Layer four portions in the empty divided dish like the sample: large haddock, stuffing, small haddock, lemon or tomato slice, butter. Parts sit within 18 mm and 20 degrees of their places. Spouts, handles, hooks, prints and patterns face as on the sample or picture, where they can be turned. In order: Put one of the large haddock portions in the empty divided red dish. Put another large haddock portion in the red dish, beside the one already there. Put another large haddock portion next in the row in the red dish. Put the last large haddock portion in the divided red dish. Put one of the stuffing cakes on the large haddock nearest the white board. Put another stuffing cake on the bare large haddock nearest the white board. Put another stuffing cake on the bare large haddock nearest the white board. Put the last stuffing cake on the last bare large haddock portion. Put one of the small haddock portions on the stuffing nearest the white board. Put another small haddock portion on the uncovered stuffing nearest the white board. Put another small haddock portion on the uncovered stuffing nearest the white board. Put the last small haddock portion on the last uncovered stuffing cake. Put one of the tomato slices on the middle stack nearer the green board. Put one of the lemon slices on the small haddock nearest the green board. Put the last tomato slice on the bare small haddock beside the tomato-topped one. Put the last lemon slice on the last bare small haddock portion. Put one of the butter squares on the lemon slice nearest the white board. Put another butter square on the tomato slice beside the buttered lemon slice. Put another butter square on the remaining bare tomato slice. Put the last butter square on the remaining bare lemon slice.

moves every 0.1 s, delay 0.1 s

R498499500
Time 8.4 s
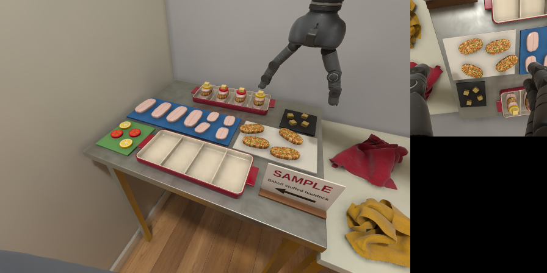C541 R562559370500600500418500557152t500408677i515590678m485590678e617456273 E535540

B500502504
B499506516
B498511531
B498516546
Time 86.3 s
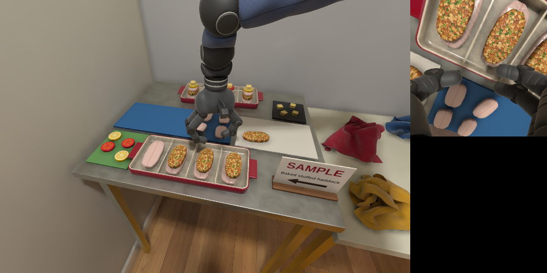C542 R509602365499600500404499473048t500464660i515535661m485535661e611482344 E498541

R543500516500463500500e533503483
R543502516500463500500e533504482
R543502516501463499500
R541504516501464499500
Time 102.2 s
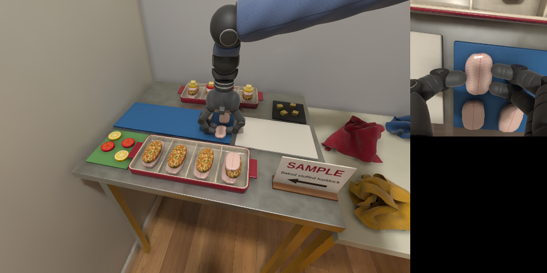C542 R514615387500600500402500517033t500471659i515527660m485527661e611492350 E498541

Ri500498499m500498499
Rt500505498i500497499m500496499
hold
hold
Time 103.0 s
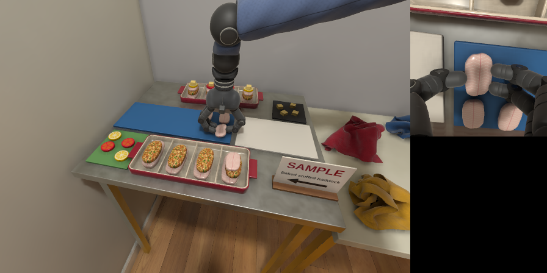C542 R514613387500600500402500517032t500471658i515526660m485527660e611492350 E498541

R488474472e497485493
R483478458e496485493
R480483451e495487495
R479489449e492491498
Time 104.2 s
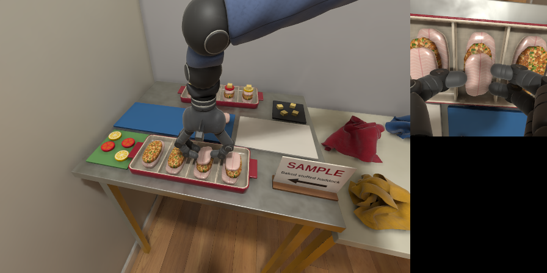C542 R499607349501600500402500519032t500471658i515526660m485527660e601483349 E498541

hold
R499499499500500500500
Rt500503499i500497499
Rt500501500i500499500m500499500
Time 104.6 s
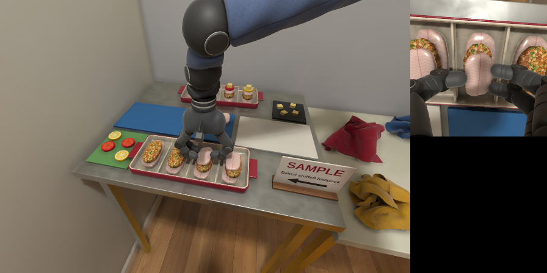C542 R499607349500600500402500520032t500471658i515526660m485527660e601484349 E498541

R499500499t500499500i500501500m500501500
Rt500498500i500502500m500502500
R499499499t500497500i500504500m500504500
R499498499t500496500i500504500m500504500
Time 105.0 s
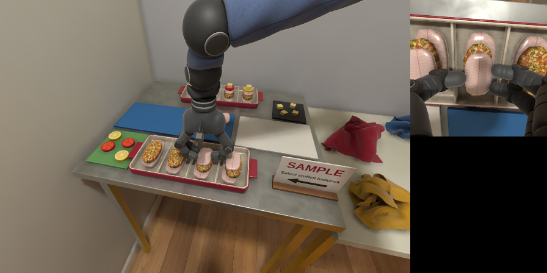C542 R499608349500600500402500520035t500470658i515528660m485528660e601484350 E498541

R499496499i500504500m500504500
R499491499
R500486501m500501500
R504483512500499500500
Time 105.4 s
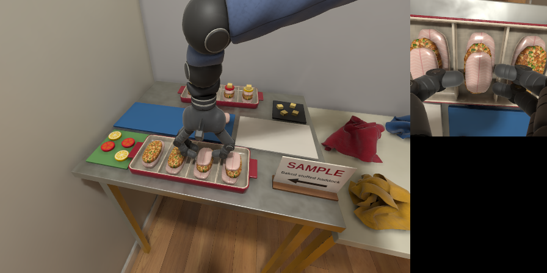C542 R499605349500600500402500520043t500466658i515532660m485532660e601483349 E498541

R508484526e513496492
R513490539500499500500e514501495
R515496547e512506499
R517502550500499500500e510509501
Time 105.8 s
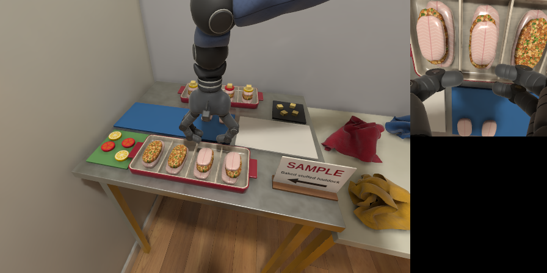C542 R504600362500600500402500518043t500466658i515532660m485532660e606482346 E498541

R517504551e507509502
R517505550501499500500e504509504
R516505550
R516506550502499499500
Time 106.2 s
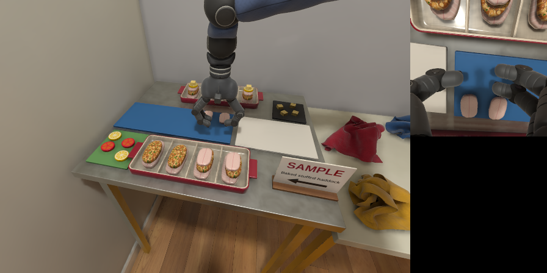C542 R511602384500600499401500517043t500466658i515532660m485532660e609485347 E498541

R516508549502498499500e497510507
R514510543e496510507
R511511533501499500500e496511508
R506512520e497510507
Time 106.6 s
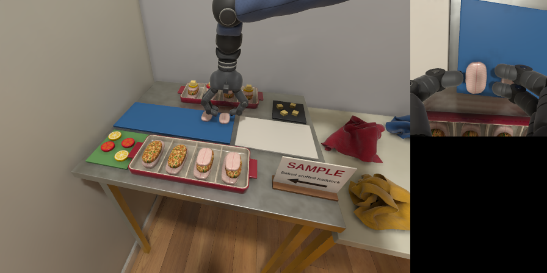C542 R518606404500600499401500515043t500466658i515532660m485532660e608489349 E498541

R503512510
R500507503
hold
hold
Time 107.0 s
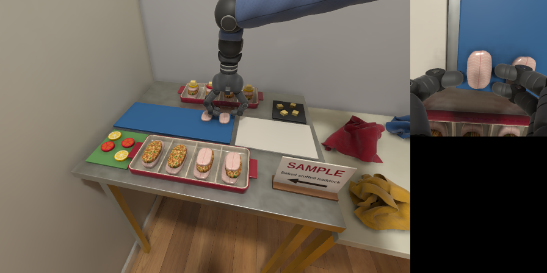C542 R519611409500600499401500515044t500466658i515532660m485532660e607492351 E498541

hold
R499504499
R500509499
R500510499500501500500
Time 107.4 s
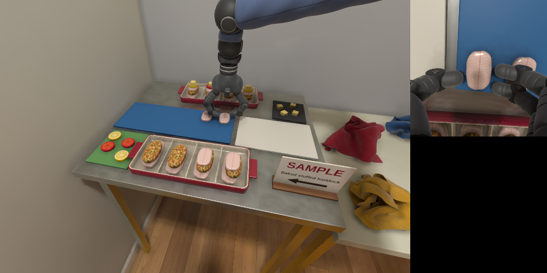C542 R519612409500600500401500515044t500466658i515532660m485532660e607492352 E498541

R499507498
hold
hold
hold
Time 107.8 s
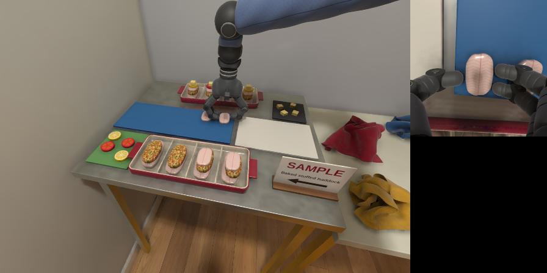C542 R519615408500600500401500516044t500466658i515532660m485532660e608494353 E498541

hold
Rt500506500i500496500m500495500
Ri500495500
R499499499t500505500i500495500m500495500
Rt500503500i500495500m500495500
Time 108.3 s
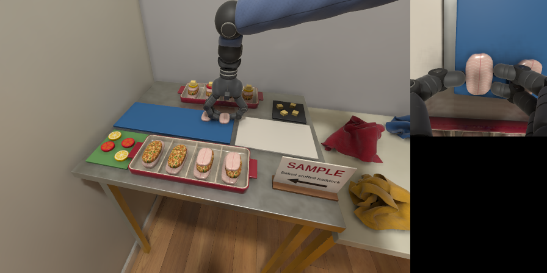C542 R519615409500600500401500516036t500470658i515529660m485529660e608494353 E498541

Rt500499499i500500499m500499499
Rt500501499i500499499m500498499
Rt500503498i500498498m500497498
hold
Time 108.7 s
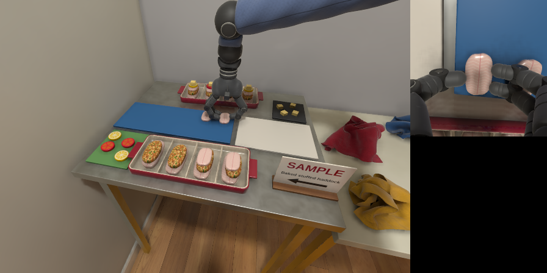C542 R519615409500600500401500516034t500471658i515527660m485527660e608494353 E498541

Rt500504499i500496499m500496499
hold
hold
R499495499t500505498m500496499
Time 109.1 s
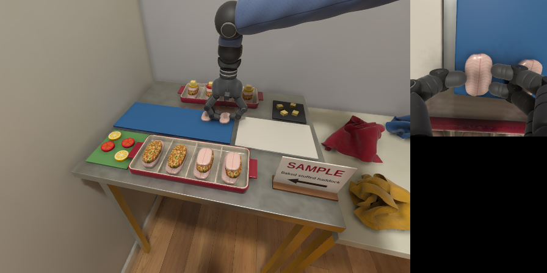C542 R519615409500600500401500516033t500471658i515526660m485526660e608494353 E498541

R499491499
R496483495
R492477489500501499500
R483477478e494486495
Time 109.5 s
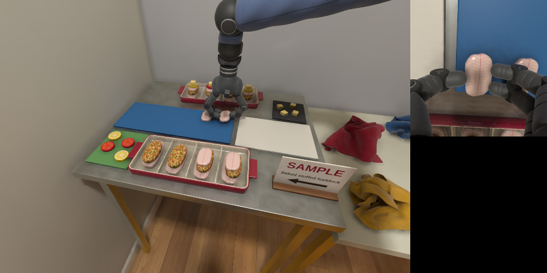C542 R519611408500600500401500516032t500471658i515526660m485526660e608493352 E498541

R475481468e492487496
R470486461500501500500e491491499
R470491460e490495501
R469493460e487496503
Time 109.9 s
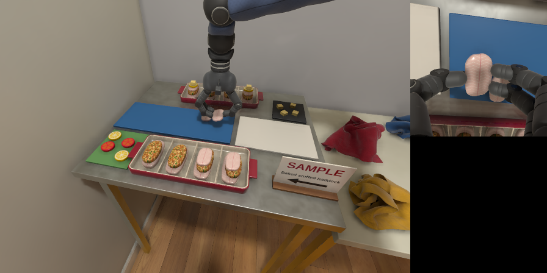C542 R510604396500600501401500517032t500471658i515526660m485526660e605487350 E498541

R469495460e486496503
R469495459e484496503
R469495459499501500500e483497504
R470495460e481496504
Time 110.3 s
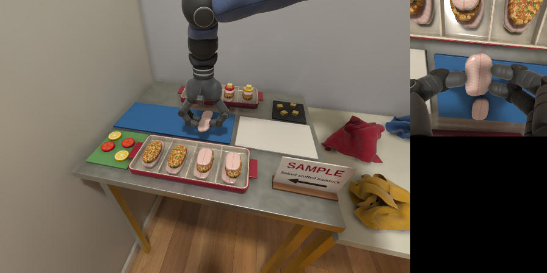C542 R497602379500600501402500517032t500472658i515526660m485526660e598484350 E498541

R469496460
R470499461
R473504463500501500500
R479511472
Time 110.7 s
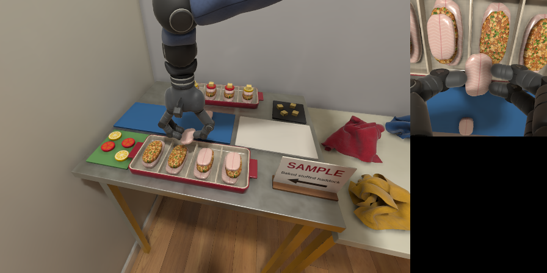C542 R484601362501600500402501518032t500472658i515526660m485526660e588482352 E498541

R486515482e487508508
R493513491
R497508496
R499503499
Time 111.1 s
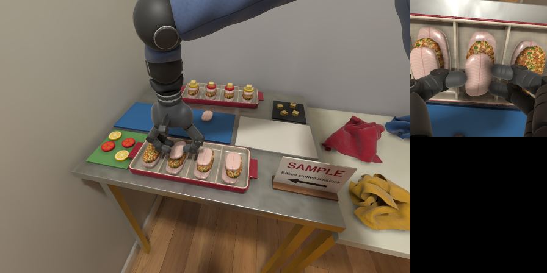C542 R478606353501600501402501519032t500472658i515526660m485526660e581484355 E498541

R499500499
hold
hold
R499500499t500503499i500497499m500497499
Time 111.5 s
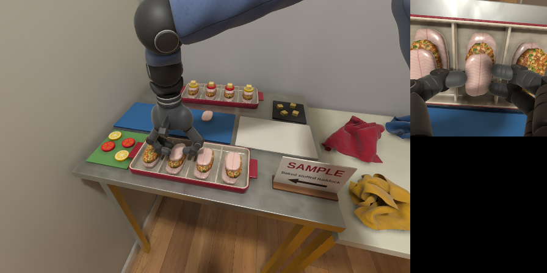C542 R478607353500600500402500519032t500472658i515526660m485526660e580485356 E498541

Rt500501500i500499500m500499500
Rt500499500i500501500m500501500
Rt500498500i500502500m500502500
R499498499t500497500i500504500m500504500
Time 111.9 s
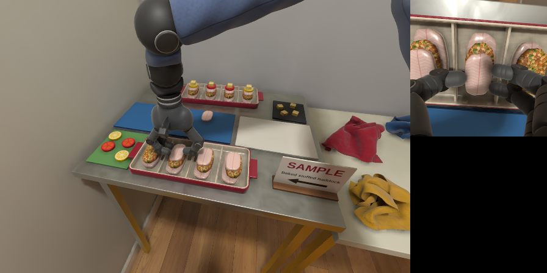C542 R478608353500600500402500519034t500471659i515527660m485527661e580485356 E498541

R499496499t500496500i500505500m500504500
R499491500500501500500m500504500
R500487502
R505484512
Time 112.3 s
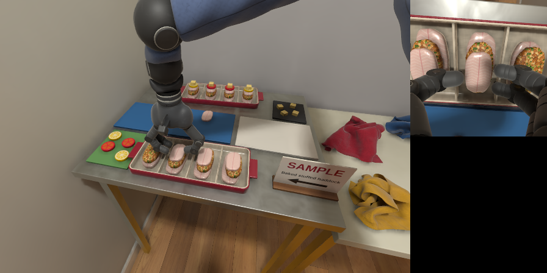C542 R478605353500600500402500520042t500467659i515532660m485532661e581484355 E498541

R510484525500501500500
R515490538e517499496
R518497546500501500500e515502498
R519501550e513507501
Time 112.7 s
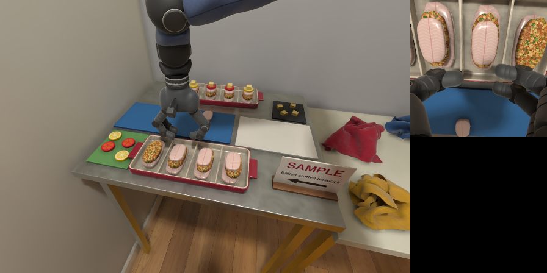C542 R483601366500600500402500521043t500466659i515532660m485532661e586482353 E498541

R519504550500501500500e510509502
R519505550
R520505550501501499500
R519506550502501499500e502509505
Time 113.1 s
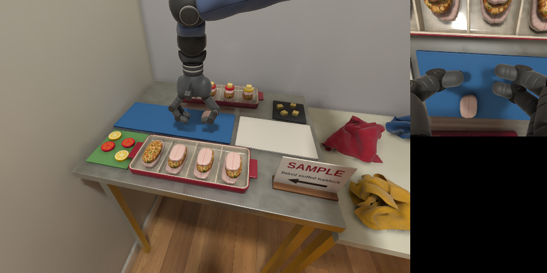C542 R492602388500600499403500522043t500466659i515532660m485532661e591485353 E498541

R518507548502501500500e500509505
R516509542501501500500e499511506
R512511533501501500500e498512507
R507513520
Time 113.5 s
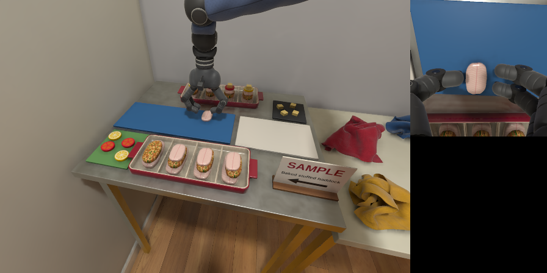C542 R500606408500600499403500524043t500466659i515532660m485532661e592489355 E498541

R503512509
R500507502
hold
hold
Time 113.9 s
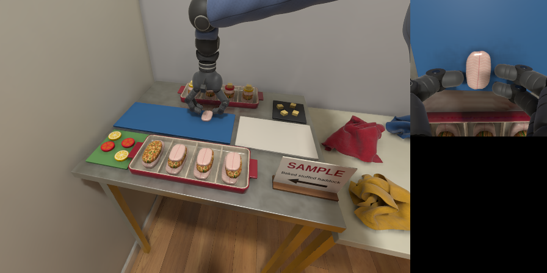C542 R501611412500600499403500524043t500466659i515532660m485532661e591492357 E498541

hold
R499504499
R499509500
R499510500
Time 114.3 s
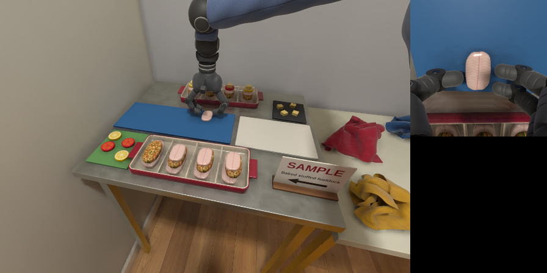C542 R501612413500600500403500524043t500466659i515532660m485532661e591493358 E498541

R499507499
R499503498
hold
hold
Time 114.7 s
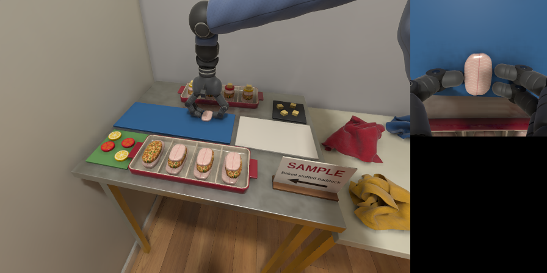C542 R501615412500600500403500524043t500466659i515532660m485532661e591495359 E498541

hold
Rt500507500i500495500m500494499
hold
Rt500506500i500495500
Rt500498500i500495500m500499500
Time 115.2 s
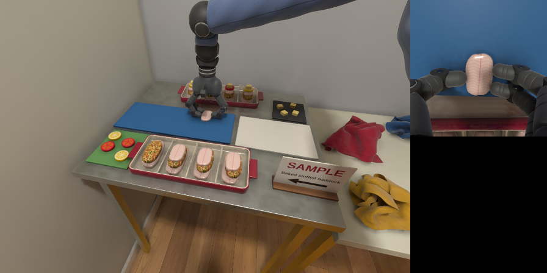C542 R501615412500600500403500524034t500472659i515528660m485528660e591495359 E498541

Rt500500499i500499499m500498499
Rt500502498i500499499m500497499
Rt500504498i500499499m500497499
hold
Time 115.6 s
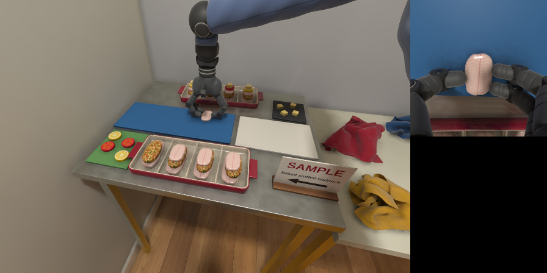C542 R501615412500600500403500524034t500471658i515527660m485527660e591495359 E498541

Rt500504498i500497499m500496499
Rt500504499
hold
Rt500504499
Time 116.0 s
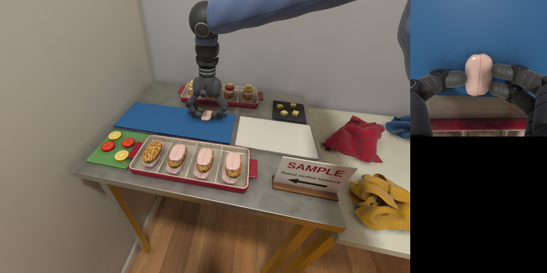C542 R501615412500600500403500524033t500471658i515527660m485527660e591495359 E498541

hold
R499497499
R499494499
R498487497
R495480493
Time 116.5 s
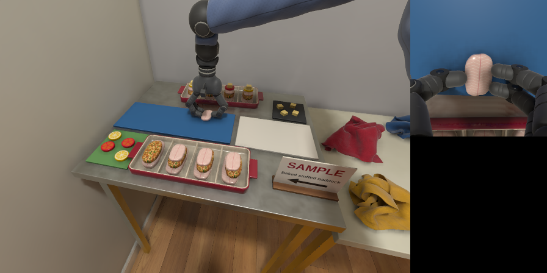C542 R501614412500600500403500524033t500471659i515527660m485527660e591495358 E498541

R487477484e493486495
R477478472500499499500
R470483464
R467490461500499500500
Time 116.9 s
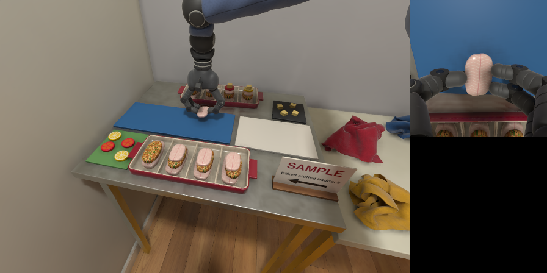C542 R496606406500600500403500524033t500471659i515527660m485527660e589489356 E498541

R467493460e485496501
R468494460e482495501
R467494460499499500500e481496502
R467494460e479497502
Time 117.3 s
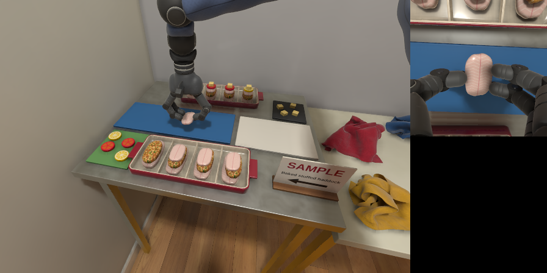C542 R482602389500600501403500523033t500471659i515527660m485527660e582486356 E498541

R467494460500499500500e478498502
R467495460e477498502
R468498460499499500500e476499503
R468502461e475502504
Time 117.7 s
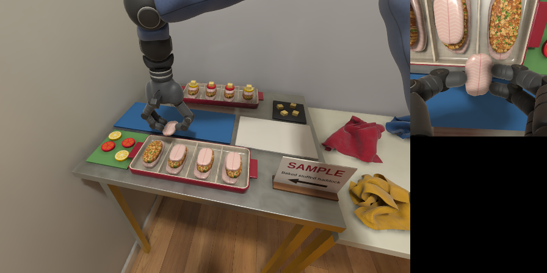C542 R469600372501600501402500522033t500471659i515527660m485527660e572483356 E498541

R473508468e477506505
R481513477500499500500
R490514487
R495511494
